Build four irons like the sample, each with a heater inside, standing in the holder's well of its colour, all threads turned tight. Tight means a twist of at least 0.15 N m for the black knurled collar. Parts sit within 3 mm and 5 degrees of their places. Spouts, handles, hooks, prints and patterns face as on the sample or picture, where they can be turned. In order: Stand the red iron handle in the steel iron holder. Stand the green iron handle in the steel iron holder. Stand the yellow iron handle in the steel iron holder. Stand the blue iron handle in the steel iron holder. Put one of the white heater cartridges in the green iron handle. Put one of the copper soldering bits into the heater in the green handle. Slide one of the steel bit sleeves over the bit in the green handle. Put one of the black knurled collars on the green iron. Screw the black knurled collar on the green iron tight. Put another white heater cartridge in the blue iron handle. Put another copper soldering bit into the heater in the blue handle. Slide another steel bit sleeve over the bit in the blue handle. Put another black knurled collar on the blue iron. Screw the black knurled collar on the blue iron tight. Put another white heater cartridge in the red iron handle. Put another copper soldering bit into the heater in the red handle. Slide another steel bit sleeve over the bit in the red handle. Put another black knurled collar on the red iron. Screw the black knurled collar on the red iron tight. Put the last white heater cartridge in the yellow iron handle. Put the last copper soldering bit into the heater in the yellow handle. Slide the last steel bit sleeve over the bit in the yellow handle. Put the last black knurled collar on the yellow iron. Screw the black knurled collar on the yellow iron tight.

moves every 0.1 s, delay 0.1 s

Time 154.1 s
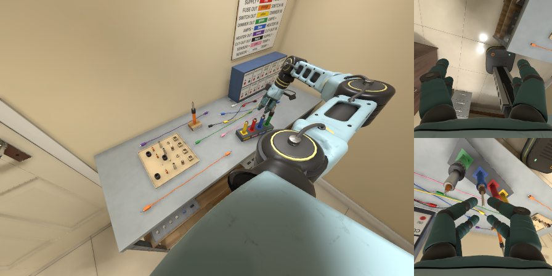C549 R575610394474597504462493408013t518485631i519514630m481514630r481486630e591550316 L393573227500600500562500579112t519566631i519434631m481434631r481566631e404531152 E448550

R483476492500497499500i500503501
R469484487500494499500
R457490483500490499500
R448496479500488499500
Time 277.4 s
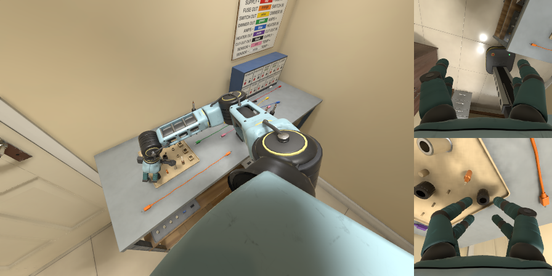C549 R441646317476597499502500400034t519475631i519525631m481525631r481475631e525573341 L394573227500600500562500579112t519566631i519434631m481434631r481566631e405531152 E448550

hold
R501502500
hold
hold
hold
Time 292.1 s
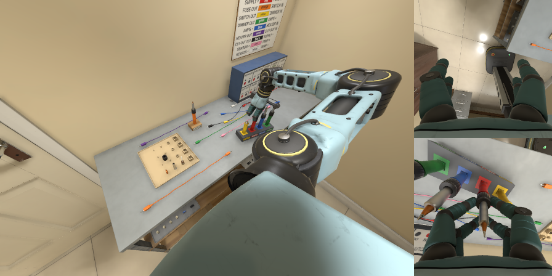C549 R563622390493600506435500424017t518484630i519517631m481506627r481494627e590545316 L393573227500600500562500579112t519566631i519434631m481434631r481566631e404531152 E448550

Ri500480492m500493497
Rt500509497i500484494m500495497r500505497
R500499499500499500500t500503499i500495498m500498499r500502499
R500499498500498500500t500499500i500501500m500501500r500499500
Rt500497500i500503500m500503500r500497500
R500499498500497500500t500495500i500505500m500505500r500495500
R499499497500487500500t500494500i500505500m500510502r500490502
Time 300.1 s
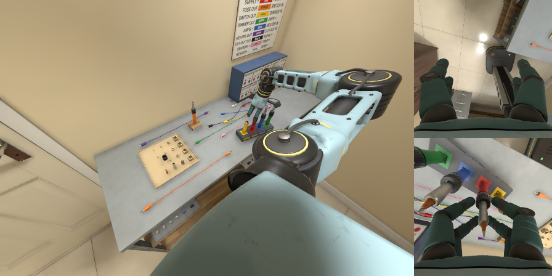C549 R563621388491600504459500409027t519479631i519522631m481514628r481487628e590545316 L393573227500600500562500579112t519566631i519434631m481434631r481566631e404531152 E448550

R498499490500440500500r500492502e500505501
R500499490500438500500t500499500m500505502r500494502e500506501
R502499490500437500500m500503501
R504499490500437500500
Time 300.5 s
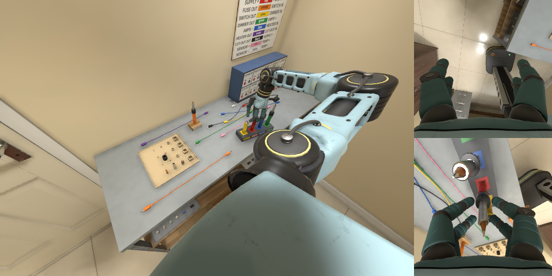C549 R562622385491600496534500406028t519478631i519522631m481521631r481479631e590547317 L393573227500600500562500579112t519566631i519434631m481434631r481566631e404531152 E448550

R506499491500437500500
R507499492500439500500m500501500
R507499494500447500500e500504501
R505499496500458500500t500504500i500495500m500495500r500505500e500505501
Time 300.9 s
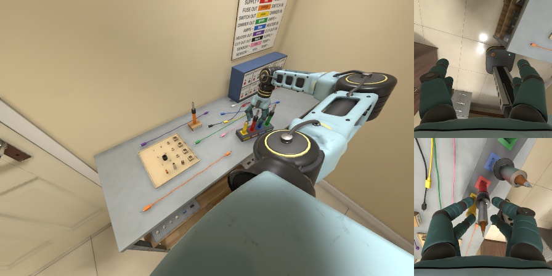C549 R565622382496600491589500454028t519478631i519522631m481522631r481478631e590547317 L393573227500600500562500579112t519566631i519434631m481434631r481566631e404531152 E448550

R503499497500474501500m500495500e500501500
R502499498500487500500t500504500i500495500m500495500
Rt500504500i500496500m500496500r500504500
R500499499500501500500t500510496i500484494m500485494r500515494
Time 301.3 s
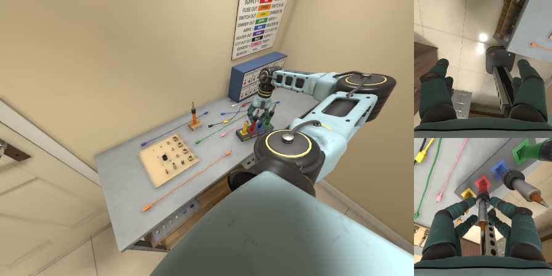C549 R566621382498600490597500477021t519482631i519519631m481517631r481483631e590547317 L393573227500600500562500579112t519566631i519434631m481434631r481566631e404531152 E448550

R498499500500512500500t500520491i500469484m500471485r500529485
R497499500500525500500t500524487i500462476m500467478r500533478
R495499502500542500500t500521489i500466479m500479486r500521486
R494499503500554500500t500521491i500467481m500480488r500520488e501501499
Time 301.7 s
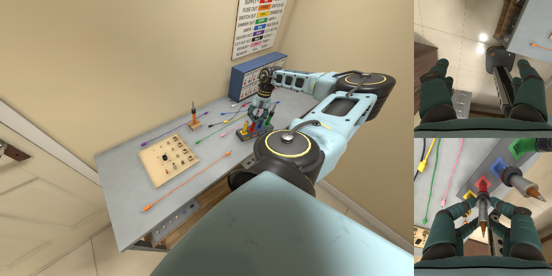C549 R565622383496599491587499451016t519484630i519517631m481505626r481495626e590546317 L393573227500600500562500579112t519566631i519434631m481434631r481566631e404531152 E448550

R494499505500561500500t500520491i500468482m500481489r500519489e501502499
R495499507501563500500e501500499
R497499508501564500500t500520491i500469483r500518489e501498498
R498499508500564500500t500519492i500469484m500482490r500518490e501498498
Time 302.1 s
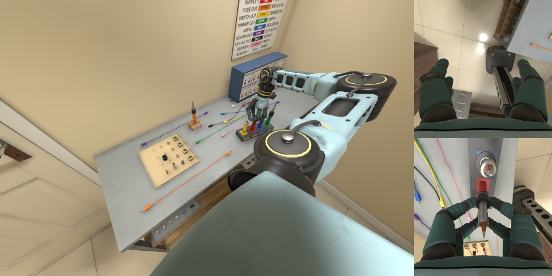C549 R563622386491600497528500404016t519484630i519517631m481505627r481495627e590546317 L393573227500600500562500579112t519566631i519434631m481434631r481566631e404531152 E448550

R500499508500564500500
R502499508500563500500t500518492i500470484m500483490r500517490
R503499506501554500500t500518493i500471486m500484491r500516491
R504499504501543500500t500513495i500478490m500488493r500512493
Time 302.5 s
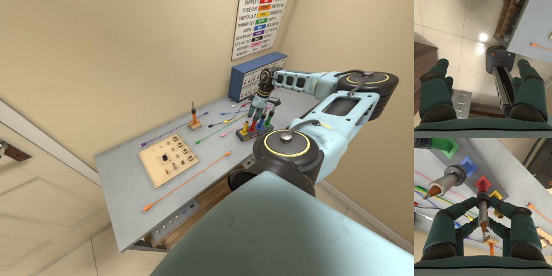C549 R563622389491600504454500411017t519484630i519517631m481505627r481495627e590545316 L393573227500600500562500579112t519566631i519434631m481434631r481566631e404531152 E448550

R503499502500525500500t500505499i500492498m500496498r500504498
R501499500500510500500t500499500i500501500m500501500r500499500
R500499499t500497500i500503500m500503500r500497500
R500499498500497500500t500496499i500504499m500504500r500496500
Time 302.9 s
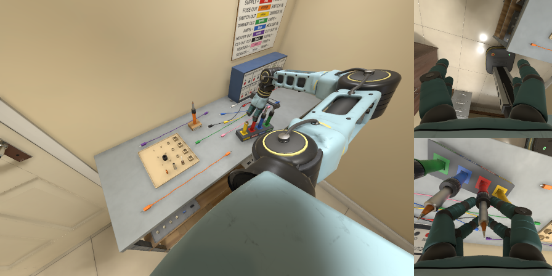C549 R563622390492600506436500423021t519482630i519519631m481507628r481493627e590545316 L393573227500600500562500579112t519566631i519434631m481434631r481566631e404531152 E448550

R499499497500487500500t500497500
R498499496500474500500i500502500m500507501r500493501e500505501
R497499494500459500500m500509502r500491502e500506501
R498499491500447500500m500510503r500490503e501505499
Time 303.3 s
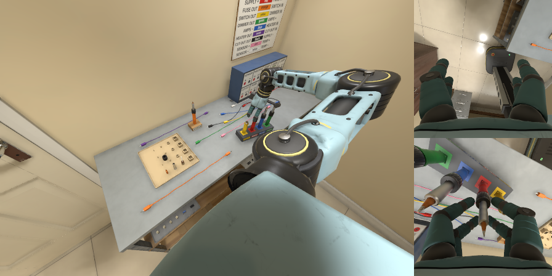C549 R563622389491600503459500409027t519479630i519522631m481514628r481486628e590545317 L393573227500600500562500579112t519566631i519434631m481434631r481566631e404531152 E448550

R499499490500440500500m500508502e500503500
R500499489500438500500t500499501m500505502r500495502e500503500
R502499489500437500500m500503501r500497501
R503499490500437501500
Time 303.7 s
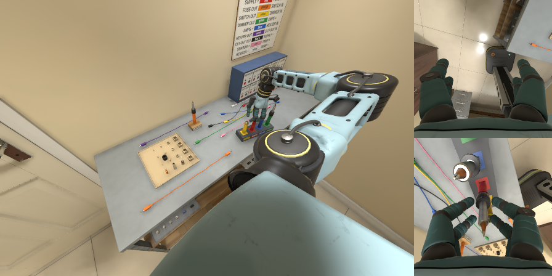C549 R563621385491600496534500406028t519478631i519522631m481521631r481479631e590546317 L393573227500600500562500579112t519566631i519434631m481434631r481566631e404531152 E448550

R505499491500437501500
R507499493500439500500m500501500r500499500
R507499494500447500500e500502500
R505499496500459500500t500506500i500495500m500495500r500504500e500502500
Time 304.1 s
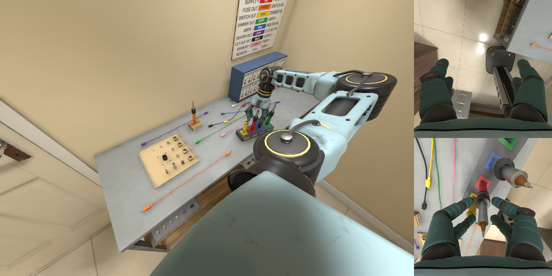C549 R565621383496600491589500455028t519477631i519522631m481522631r481478631e590546317 L393573227500600500562500579112t519566631i519434631m481434631r481566631e404531152 E448550

R503499497500474500500m500495500e500504501
R502499498500487500500t500506500r500504500
R501499499500495500500t500501499i500501500m500496500r500504500
R500499499500501500500t500511496i500484494m500486495r500514495
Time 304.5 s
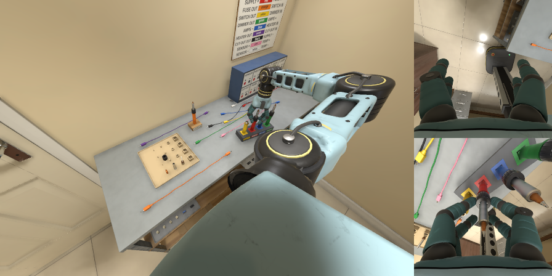C549 R566621382498599490597500477021t519482632i519520631m481517631r481482631e590547317 L393573227500600500562500579112t519566631i519434631m481434631r481566631e404531152 E448550

R498499499500512500500t500520491i500469485m500472486r500527486
R496499500500526500500t500524487i500463478m500468480r500532480
R495499502500542500500t500521489i500467481m500480487r500520488
R494499504500554500500t500520491i500469484m500483490r500517491
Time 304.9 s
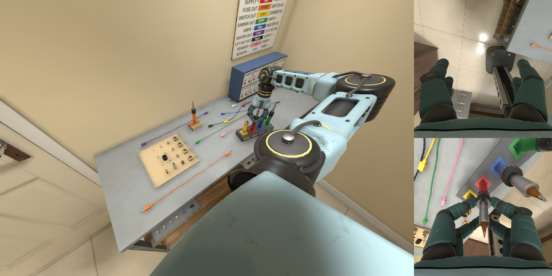C549 R565622383495599491587499451016t519485630i519517631m481505626r481495626e590547317 L393573227500600500562500579112t519566631i519434631m481434631r481566631e404531152 E448550

R494499505501561500500t500519492i500470485m500485491r500515492
R495499506501563500500t500518493i500471486m500485492e502501498
R497499507501564500500i500472487m500486493r500514493
R498499508500564500500t500517493i500473487m500487493r500513493
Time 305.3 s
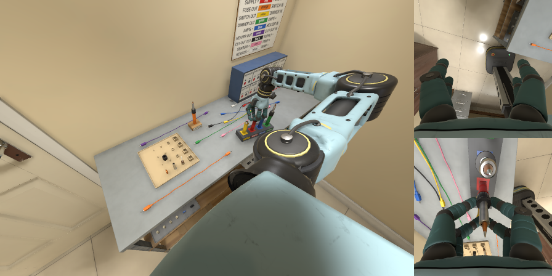C549 R562622385491600497528500404017t519485630i519517631m481505627r481494627e590547317 L393573227500600500562500579112t519566631i519434631m481434631r481566631e404531152 E448550

R501499508500564500500t500516494i500475489m500489494r500511495
R502499508500563500500t500515494i500477490m500490495r500510495
R503499506500554500500t500514495i500478491m500492496r500508496e500498500
R503499504500543500500t500513495i500479491m500493496r500507496e501500498
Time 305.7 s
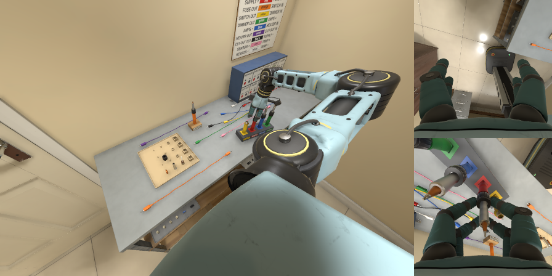C549 R563622389491600504454500411017t518484631i519518631m481505627r481494627e590545316 L393573227500600500562500579112t519566631i519434631m481434631r481566631e404531152 E448550

R503499502500526500500t500512496i500480492m500493497r500507497
Ri500481492m500494497r500506497
hold
Rt500512496i500482493m500495498r500505498
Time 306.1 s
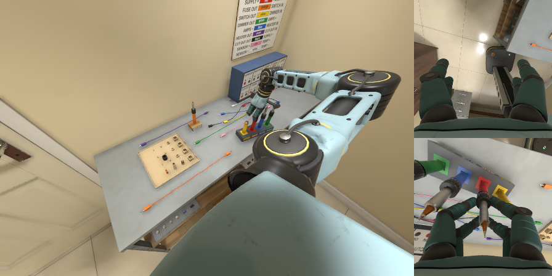C549 R564622390492600506435499424018t518484631i519518631m481506627r481493627e590545316 L393573227500600500562500579112t519566631i519434631m481434631r481566631e404531152 E448550

Rt500511496r500504498
Rt500508498i500487496m500497499r500503499
R500499498501499500500t500503499i500495498m500499499r500501499
R500499498501498500500t500499500i500501500m500501500r500499500
Rt500497500i500503500m500503500r500497500
R500499499500497500500t500495500i500505500m500505500r500495500
R499499498500488500500t500494500i500506500m500510502r500490502
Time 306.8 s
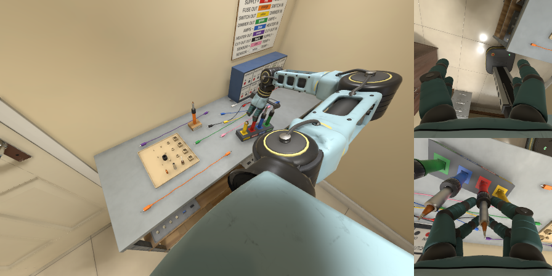C549 R564622390492599506436500423023t518481631i519520631m481508628r481491627e590545316 L393573227500600500562500579112t519566631i519434631m481434631r481566631e404531152 E448550

R498499496500475500500t500497500i500502500m500511503r500489503
R497499493500459500500m500510503r500491503
R497499491500447500500m500507502r500494502
R498499490500440500500i500499500r500496501e500505501
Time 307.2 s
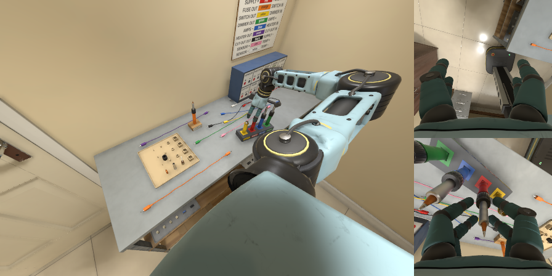C549 R563622388491600503467500406030t518477631i519524631m481519630r481481630e590545316 L393573227500600500562500579112t519566631i519434631m481434631r481566631e404531152 E448550

R500499489500438500500
R502499490500437500500
R504499490500437500500m500501500
R506499491500437500500e499503502
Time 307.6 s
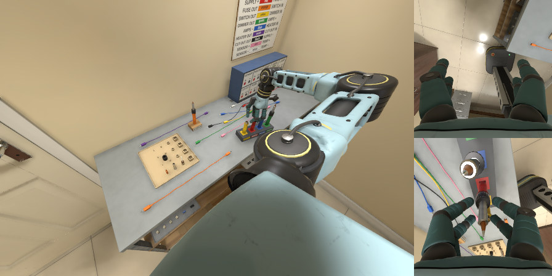C549 R563622385491600496543500410029t518477631i519523631m481522631r481478631e590546317 L393573227500600500562500579112t519566631i519434631m481434631r481566631e404531152 E448550

R507499492500439500500e500505501
R507499494500447500500e499502502
R505499496500458500500t500505500i500495500m500495500r500504500e499501502
R504499497500474500500
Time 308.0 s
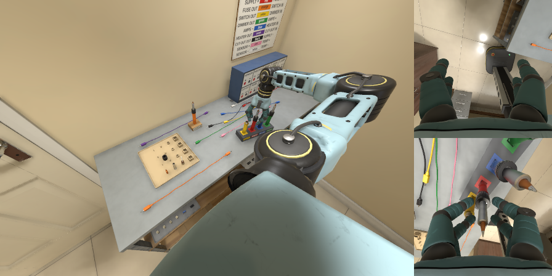C549 R565622382496600491592500461029t518478631i519523631m481522631r481478631e590547317 L393573227500600500562500579112t519566631i519434631m481434631r481566631e404531152 E448550

R502499498500487500500t500505500i500495500m500495500r500504500
Rt500504500i500495500m500496500r500504500
R500499499500501500500t500506498i500491497m500492497r500507498
R498499499500512500500t500516493i500476489m500477489r500522490
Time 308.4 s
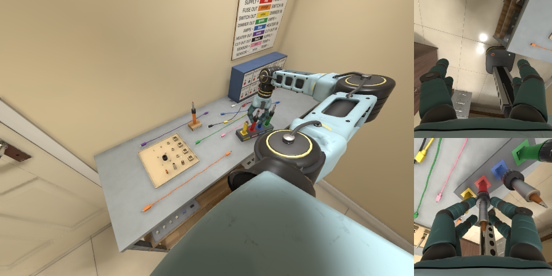C549 R566622382498600490597500477020t518482632i519519632m481516631r481483631e590547317 L393573227500600500562500579112t519566631i519434631m481434631r481566631e404531152 E448550

R496500500500526500500t500524487i500464479m500468480r500532481
R494499502500542500500t500521490i500468483m500478487r500523487
R494499504500554500500t501518492i500471485m500486492r500515492
R494499506500561500500t501516493i500473486m500487493r500514493e501501498
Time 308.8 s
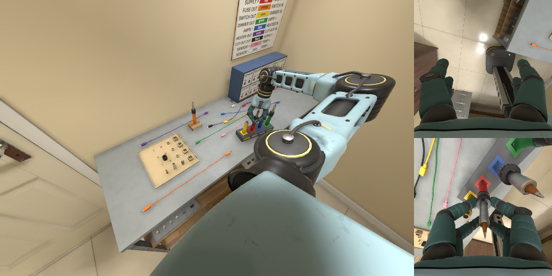C549 R564622383495599491583499444017t518485630i519517631m481504626r481494626e590547317 L393573227500600500562500579112t519566631i519434631m481434631r481566631e404531152 E448550

R495499506500563500500i500473487m500488494r500513493
R497499507501564500500t500515493i500474487m500489494r500512493
R499499508501564500500t500515494i500475488r500512494
R500499508501564500500m500489494r500511494
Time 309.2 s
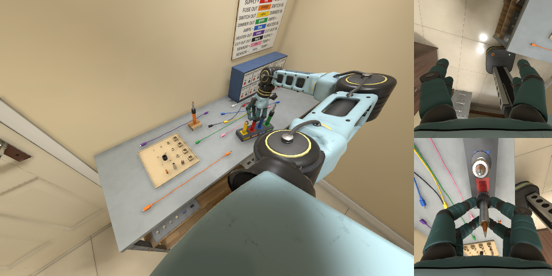C549 R562622386490600498518500402017t519484630i519517631m481505626r481494627e590546317 L393573227500600500562500579112t519566631i519434631m481434631r481566631e404531152 E448550

R502499508500563500500t500515494e501499498
R503499506500554500500
R503499504500542500500t500511496i500481492m500492496r500509496
R502499502500524500500t500504499i500493498m500497499r500503499
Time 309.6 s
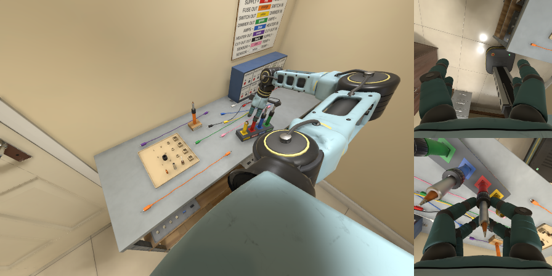C549 R563622389491600505448500415017t518484630i519517631m481505626r481494627e590545316 L393573227500600500562500579112t519566631i519434631m481434631r481566631e404531152 E448550

Rt500499500i500501500m500501500r500499500
Rt500497500i500503500m500503500r500497500
R500499498501498500500t500496500i500505500m500504500r500496500
R499499497501487500500
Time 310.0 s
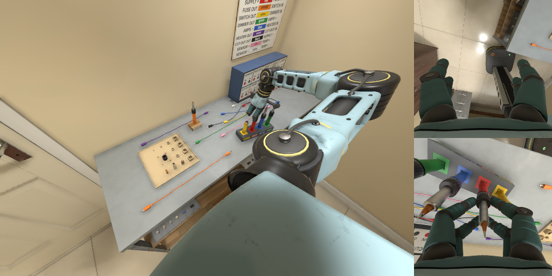C549 R563622390492600506436499423022t518481631i519520631m481507627r481491627e590545316 L393573227500600500562500579112t519566631i519434631m481434631r481566631e404531152 E448550

R499499495500474500500i500501500m500507501r500494501
R497499493500459500500t500499500m500509503r500492502
R498499491500447500500t500499500i500499500m500510503r500491503
R498499490500440500500i500501500m500508503r500492503e500505501
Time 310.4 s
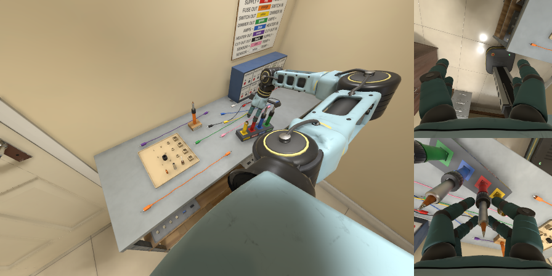C549 R563622388491600503467500406027t518479631i519522631m481515628r481485628e590545316 L393573227500600500562500579112t519566631i519434631m481434631r481566631e404531152 E448550

R500499490500438500500t500499500i500501500m500506502e500506501
R502499490500437500500e500504500
R504499490500437500500e499503502
R506499491500437500500r500499500e499502502
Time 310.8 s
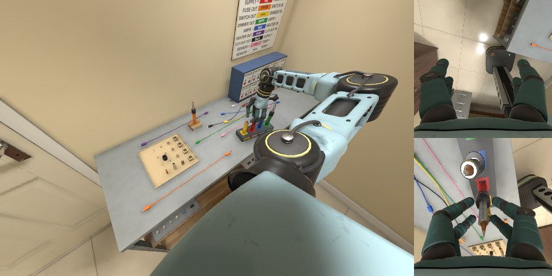C549 R563622385491600496543500410029t518478631i519523631m481521631r481479631e590547317 L393573227500600500562500579112t519566631i519434631m481434631r481566631e404531152 E448550

R506499493500439500500r500499500e499503502
R506499494500447500500
R505499495500458500500t500504500i500495500m500495500r500505500
R504499497500474500500r500505500
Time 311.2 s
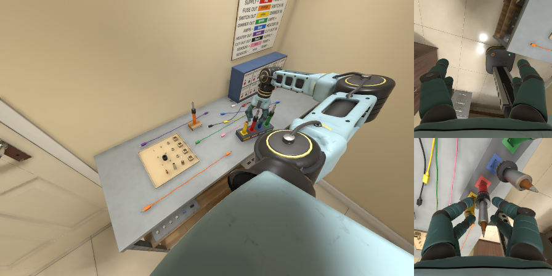C549 R565622382496600491592500461029t518478631i519523631m481522631r481478631e590547317 L393573227500600500562500579112t519566631i519434631m481434631r481566631e404531152 E448550

R502499498500487500500t500504500i500495500r500505500
R501499499t500504500i500495500m500496500r500504500
R500499499500501500500t500505498i500491497m500492497r500508497
R499499499500512500500t500515493i500475488m500477489r500523489
